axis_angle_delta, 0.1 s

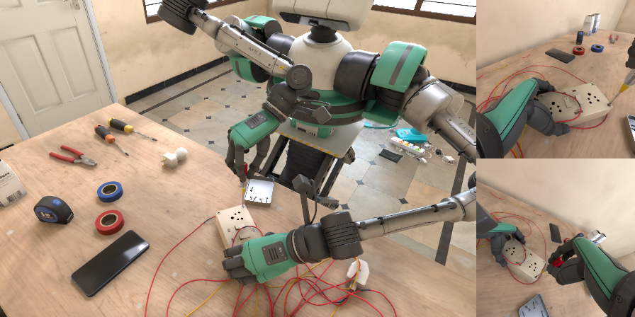R 425 31 151, 14 -2 -99, 89 -43 13, 0, tips 22 40 122, 25 57 126, 4 50 122, -10 41 57, -19 34 62. L 509 103 28, -27 -49 -83, -87 49 -1, 70, tips 16 -4 125, 22 -88 126, 4 -89 125, -12 -90 121, -28 -85 109. Camera 804 295 562, -62 -47 -63, -61 79 1

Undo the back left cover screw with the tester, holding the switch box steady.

right position: -0.1 0.0 0.0; rotation: -0.01 0.03 1.00 0.5; thumb: -0.4 2.1 -1.0; index: -0.4 -1.7 -0.7; middle: 0.1 -0.6 -0.4; ring: 0.0 0.0 0.0; little: 0.1 0.0 0.0
left position: 0.0 0.0 -0.1; rotation: 0.36 0.93 0.01 0.4; gripper: 5.5; thumb: 0.2 -3.6 -0.5; index: -0.1 2.0 -0.1; middle: 0.0 1.3 -0.1; ring: 0.0 0.4 0.0; little: 0.1 0.0 0.1
